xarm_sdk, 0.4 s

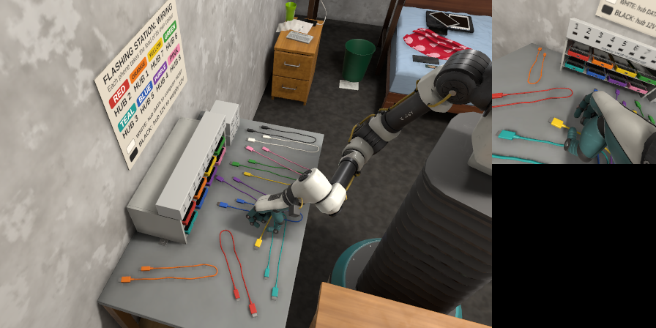R 418 -446 834, 32 8 -94, 26 -96 0, 10, tips 17 29 106, 17 65 108, 6 44 74, -10 41 66, -21 39 59. Base. Camera 873 -148 1768, -51 -40 -76, -62 78 0
arm.set_servo_cartesian([418.3, -445.6, 833.7, 179.8, -19.5, 15.4])
arm.set_gripper_position(89)
arm.move_thumb(17.2, 29.1, 106.3)
arm.move_index(17.5, 64.8, 108.0)
arm.move_middle(6.4, 43.5, 74.2)
arm.move_ring(-10.0, 40.6, 65.7)
arm.move_little(-21.2, 39.3, 59.3)
base.move(0.0, 0.0, 0.0)

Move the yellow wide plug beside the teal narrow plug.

arm.set_servo_cartesian([426.8, -443.7, 824.2, 179.8, -19.6, 15.3])
arm.move_thumb(17.5, 28.6, 106.1)
arm.move_index(17.4, 65.1, 108.0)
arm.move_middle(6.4, 43.6, 74.4)
arm.move_ring(-10.0, 40.6, 65.8)
arm.move_little(-20.9, 39.3, 59.4)
